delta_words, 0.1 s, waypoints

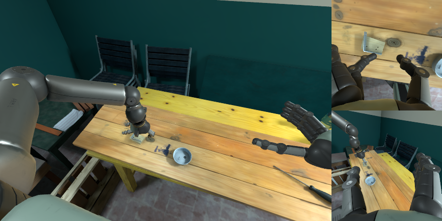R 307 330 268, -59 16 79, 77 -21 61, 126, tips 0 -75 145, 23 74 147, 0 74 147, -23 74 147. L -119 650 470, 0 97 25, 97 6 -25, 47, tips 0 33 145, 23 -102 129, 0 -32 147, -23 -101 131. Camera 737, 0 71 71, 100 0 0

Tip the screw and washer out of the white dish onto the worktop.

R near 1 tipaway 0 L right 85 up 6 near 36 tipnear 15 ccw 5 tipleft 3 open 36t500520500i500500500m500481500r500498498
